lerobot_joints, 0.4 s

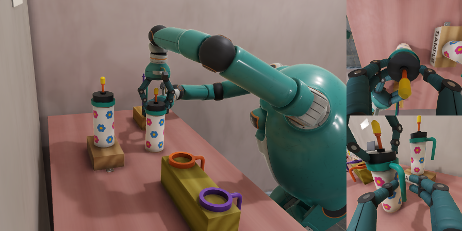R joints 70 50 -43 100 115 -24 43, 576 33 122, 30 95 -11, 95 -30 -1, 21, tips 0 -20 146, 12 18 146, -12 18 147. L joints 137 53 -95 82 -63 89 81, 544 101 186, 2 0 -100, 90 44 2, 59, tips 0 39 145, 12 -37 147, -12 -38 147. Torso joints 408. Base. Camera 360 1142 527, 11 -93 -34, -99 -13 5
{"right_j1.pos": 69.7, "right_j2.pos": 50.1, "right_j3.pos": -42.5, "right_j4.pos": 99.8, "right_j5.pos": 114.6, "right_j6.pos": -24.4, "right_j7.pos": 43.1, "right_grip.pos": 16, "right_thumb_x.pos": 0.0, "right_thumb_y.pos": -20.1, "right_thumb_z.pos": 145.6, "right_index_x.pos": 11.5, "right_index_y.pos": 17.7, "right_index_z.pos": 146.4, "right_middle_x.pos": -11.5, "right_middle_y.pos": 17.8, "right_middle_z.pos": 146.6, "left_j1.pos": 137.2, "left_j2.pos": 53.1, "left_j3.pos": -94.7, "left_j4.pos": 82.2, "left_j5.pos": -62.9, "left_j6.pos": 88.9, "left_j7.pos": 81.3, "left_grip.pos": 46, "left_thumb_x.pos": 0.0, "left_thumb_y.pos": 38.5, "left_thumb_z.pos": 145.4, "left_index_x.pos": 11.5, "left_index_y.pos": -36.8, "left_index_z.pos": 146.6, "left_middle_x.pos": -11.5, "left_middle_y.pos": -37.6, "left_middle_z.pos": 146.8, "t1.pos": 408.3, "forward.pos": 0.0, "left.pos": 0.0, "turn_left.pos": 0.0}

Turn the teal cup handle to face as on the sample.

{"right_j1.pos": 69.4, "right_j2.pos": 50.5, "right_j3.pos": -42.1, "right_j4.pos": 100.2, "right_j5.pos": 114.8, "right_j6.pos": -24.6, "right_j7.pos": 43.0, "right_grip.pos": 10, "right_thumb_x.pos": 0.0, "right_thumb_y.pos": -14.9, "right_thumb_z.pos": 145.6, "right_index_x.pos": 11.5, "right_index_y.pos": 14.3, "right_index_z.pos": 146.4, "right_middle_x.pos": -11.5, "right_middle_y.pos": 12.8, "right_middle_z.pos": 146.6, "left_j1.pos": 137.2, "left_j2.pos": 53.1, "left_j3.pos": -94.7, "left_j4.pos": 82.1, "left_j5.pos": -62.8, "left_j6.pos": 89.0, "left_j7.pos": 81.2, "left_grip.pos": 35, "left_thumb_x.pos": 0.0, "left_thumb_y.pos": 2.3, "left_thumb_z.pos": 133.7, "left_index_x.pos": 11.5, "left_index_y.pos": -9.0, "left_index_z.pos": 139.7, "left_middle_x.pos": -11.5, "left_middle_y.pos": -8.6, "left_middle_z.pos": 139.9, "t1.pos": 408.4, "forward.pos": -0.1, "left.pos": 0.1, "turn_left.pos": 0.0}
